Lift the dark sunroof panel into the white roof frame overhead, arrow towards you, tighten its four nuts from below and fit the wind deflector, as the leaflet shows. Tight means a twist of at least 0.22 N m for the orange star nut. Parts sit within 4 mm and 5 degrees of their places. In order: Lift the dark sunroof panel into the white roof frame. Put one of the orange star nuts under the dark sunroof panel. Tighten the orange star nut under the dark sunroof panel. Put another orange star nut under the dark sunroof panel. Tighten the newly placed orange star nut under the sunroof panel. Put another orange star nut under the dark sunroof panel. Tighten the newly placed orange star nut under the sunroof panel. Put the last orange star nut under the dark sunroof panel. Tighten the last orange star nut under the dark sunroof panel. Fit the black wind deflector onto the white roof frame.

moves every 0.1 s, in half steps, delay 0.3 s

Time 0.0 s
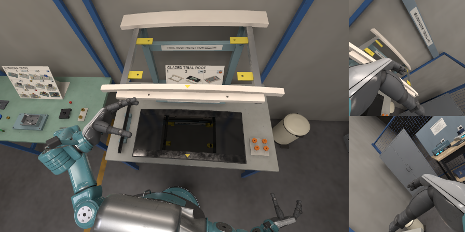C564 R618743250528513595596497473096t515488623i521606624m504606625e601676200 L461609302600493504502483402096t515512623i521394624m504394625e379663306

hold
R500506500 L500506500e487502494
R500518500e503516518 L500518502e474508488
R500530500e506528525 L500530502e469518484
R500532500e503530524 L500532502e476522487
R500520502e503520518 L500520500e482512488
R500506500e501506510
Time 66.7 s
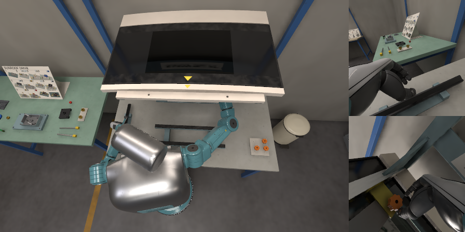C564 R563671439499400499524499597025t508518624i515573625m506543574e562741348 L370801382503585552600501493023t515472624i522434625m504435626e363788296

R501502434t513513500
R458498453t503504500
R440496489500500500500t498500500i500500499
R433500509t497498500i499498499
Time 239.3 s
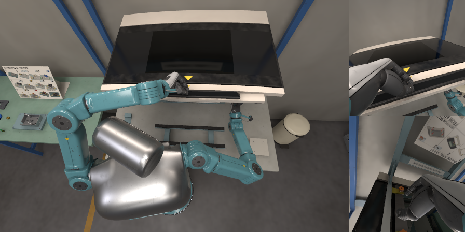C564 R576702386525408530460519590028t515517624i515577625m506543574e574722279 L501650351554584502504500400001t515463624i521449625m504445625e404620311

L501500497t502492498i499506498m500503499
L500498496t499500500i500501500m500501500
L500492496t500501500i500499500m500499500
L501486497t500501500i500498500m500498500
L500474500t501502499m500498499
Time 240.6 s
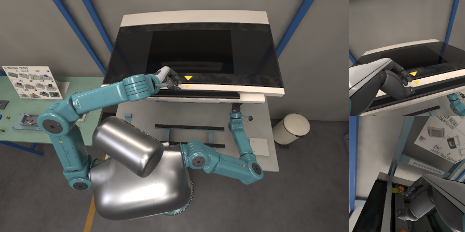C564 R576702385525408530460518590028t515517624i515577625m506543574e574722279 L489638350554584505510500400021t515471624i521435625m504435625e396617306

L415480490498486501500e436504494
L418480490498486501500e440508493
L424484494498488501500e446508495
L443488494501490502500e461510500
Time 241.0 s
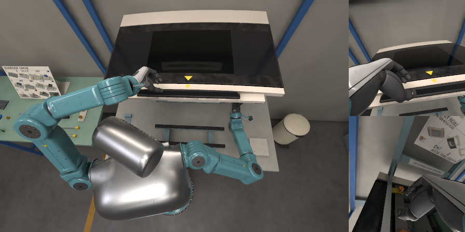C564 R576702385524408530460518590028t515517624i515577625m506543574e574722279 L471634348554584511520500402031t515476624i521430625m504430625e381616303

L463492496501494502500e475508505
L483496498e489504504
hold
hold
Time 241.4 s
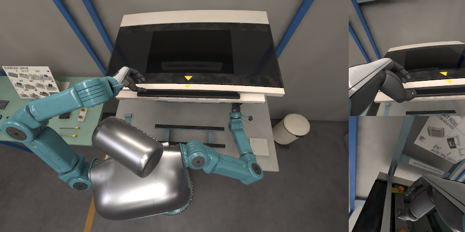C564 R576702385524408530460519590028t515517624i515577625m506543574e574722279 L458632347553584515527500404031t515476624i521430625m504430625e372618303

hold
hold
hold
hold
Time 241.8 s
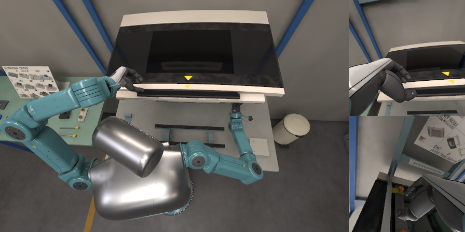C564 R576702385525408530460518590028t515517624i515577625m506543574e574722279 L458631347552584515527500404031t515476624i521430625m504430625e372618303

hold
hold
hold
hold
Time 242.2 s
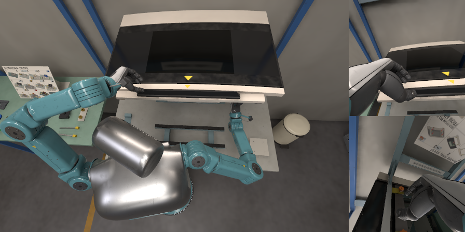C564 R576702386525408530460518590028t515517624i515577625m506543574e574722279 L458631347552584515527500404031t515476624i521430625m504430625e372618303

hold
hold
hold
hold
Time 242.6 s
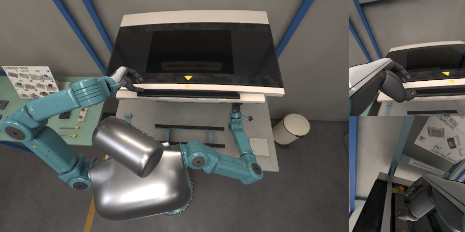C564 R576702385525408530460518590028t515517624i515577625m506543574e574722279 L458631347552584515527500404031t515476624i521430625m504430625e372618303

done
